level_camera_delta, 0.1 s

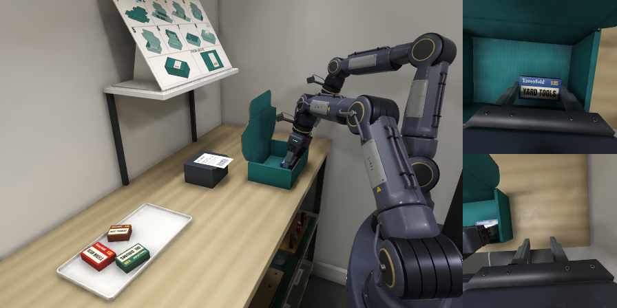R 336 399 1165, -27 96 8, 45 5 89, 41. L 212 497 1022, -22 97 11, 45 0 89, 82. Base. Camera 528, -1 42 91, 100 1 0

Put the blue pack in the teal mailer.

R500500500 L500512500500500500498 B500500500
